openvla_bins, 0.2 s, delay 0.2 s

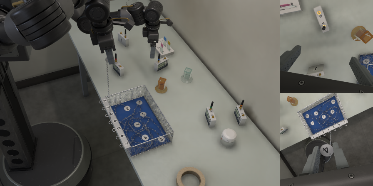R -100 -123 1096, 11 63 77, 20 75 -63, 29. L 55 -222 1579, -3 68 74, 9 74 -67, 110. Base. Camera 1956, 3 -68 -74

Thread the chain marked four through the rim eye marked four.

127 130 134 128 128 128 56 128 128 128 128 128 128 255 128 128 128
